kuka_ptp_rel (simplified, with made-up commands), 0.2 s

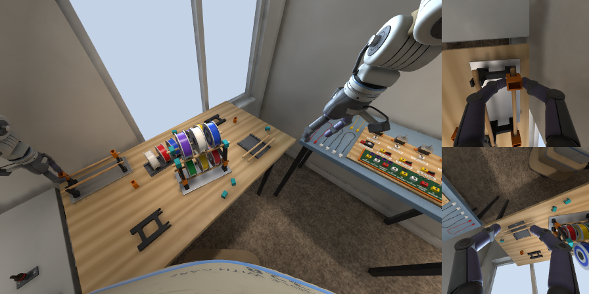R joints 137 33 -121 107 -72 25 53, 417 -270 1106, 17 0 -99, -28 96 -5, 52, tips 0 -34 146, 0 34 147. L joints 86 57 -117 36 -59 18 -60, 402 676 868, 14 12 -98, 72 67 18, 19, tips 0 16 145, 0 -20 145. Torso joints 533. Base. Camera 98 4 1401, 67 2 -74, 3 -100 0

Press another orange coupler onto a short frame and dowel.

R: PTP_REL {A1 0.00, A2 -0.05, A3 0.01, A4 -0.03, A5 -0.01, A6 0.02, A7 0.01}
R: GRIP(51.9)
L: PTP_REL {A1 -0.88, A2 -0.06, A3 0.24, A4 -0.06, A5 0.70, A6 0.05, A7 0.28}
L: GRIP(4.5)
